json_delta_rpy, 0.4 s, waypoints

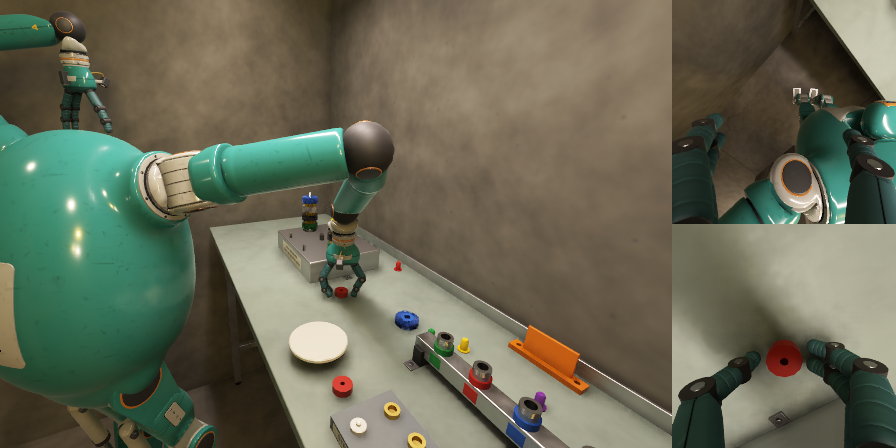R 314 -441 16, 1 0 -100, -27 96 0, 50, tips 0 -35 146, 12 33 146, -12 33 146. L 189 266 427, 0 0 -100, 0 -100 0, 126, tips 0 75 145, 12 -74 147, -12 -74 147. Base. Camera -442 -690 489, 89 32 -33, 35 -94 3

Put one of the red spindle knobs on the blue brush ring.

{"right": {"position": {"x": -0.5, "y": -0.2, "z": -1.3}, "rotation": {"roll": -0.4, "pitch": 0.1, "yaw": 1.8}, "grip": 0.13, "thumb": {"thumb_x": 0.0, "thumb_y": 13.8, "thumb_z": -0.2}, "index": {"index_x": 0.0, "index_y": -11.9, "index_z": 0.6}, "middle": {"middle_x": 0.0, "middle_y": -12.5, "middle_z": 0.6}}, "left": {"position": {"x": 0.3, "y": 0.3, "z": 0.4}, "rotation": {"roll": 0.1, "pitch": 0.0, "yaw": -0.1}}, "base": {"forward": 0.0, "left": -0.3, "turn_left": 0.0}}
